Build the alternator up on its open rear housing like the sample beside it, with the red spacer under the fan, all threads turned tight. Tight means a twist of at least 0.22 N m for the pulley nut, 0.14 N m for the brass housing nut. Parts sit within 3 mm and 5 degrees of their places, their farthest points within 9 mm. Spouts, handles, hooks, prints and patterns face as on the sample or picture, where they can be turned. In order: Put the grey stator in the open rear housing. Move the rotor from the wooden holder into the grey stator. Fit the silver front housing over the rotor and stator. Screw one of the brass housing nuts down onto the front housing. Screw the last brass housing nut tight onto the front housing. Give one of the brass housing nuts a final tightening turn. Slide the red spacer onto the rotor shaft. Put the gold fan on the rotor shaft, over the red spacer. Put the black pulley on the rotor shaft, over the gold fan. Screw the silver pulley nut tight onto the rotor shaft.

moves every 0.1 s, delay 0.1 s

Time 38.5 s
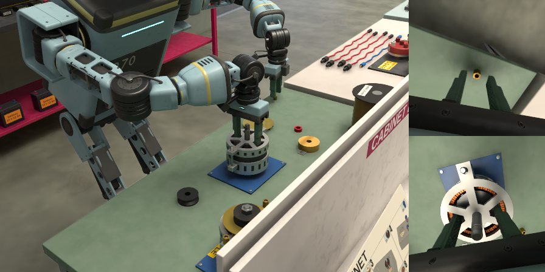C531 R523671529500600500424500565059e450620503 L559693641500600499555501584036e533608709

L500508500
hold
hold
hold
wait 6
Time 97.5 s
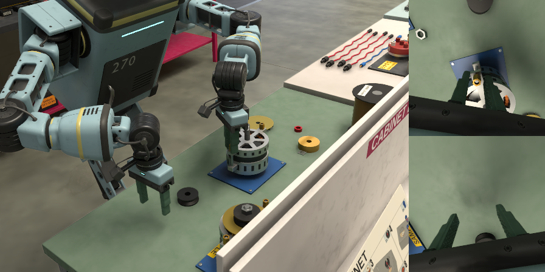C531 R461683474501600500424500565068e383622476 L510668514500600499458501591026e526608590

hold
hold
L500500500500500500474
hold
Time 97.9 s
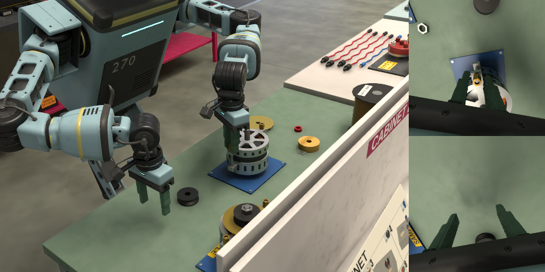C531 R461683474501600500424500565068e383622476 L511668514500600499457501590023e526608590

hold
hold
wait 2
L500500500500512500500
L500500500500534500500
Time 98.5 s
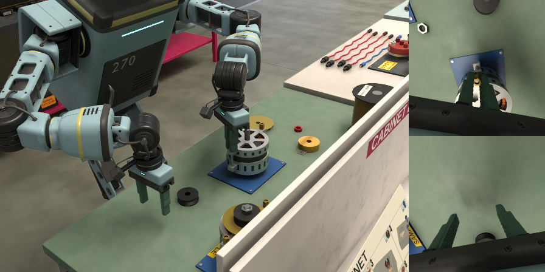C531 R461683474501600500424500565068e383622476 L511668514500600499459501591012e526608590

L500500500500548500500
L500500500500552500500
L500500500500553500500
L500500500499554500500
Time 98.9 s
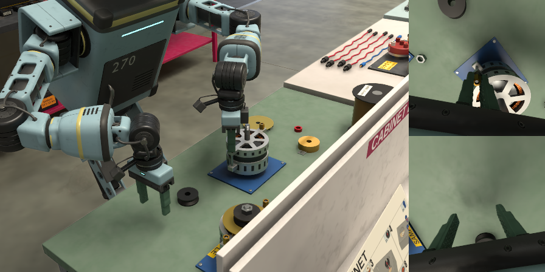C531 R461683474501600500424500565068e383622476 L511668514500600499528501596012e526608590

L500500500499554500500
L500500500499554500500
L500500500499553500500
L500500500499553500500
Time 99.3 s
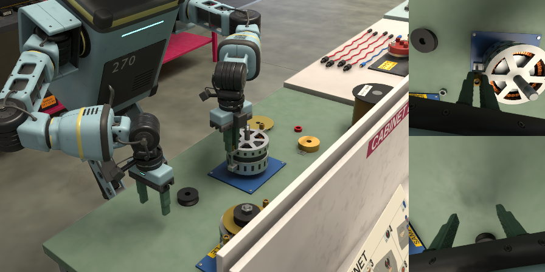C531 R461683474501600500424500565068e383622476 L511668514500600499589500546012e526608590

L500500500499554500500
L500500500499554501500
L500499500499553501500
L500499500499553501500
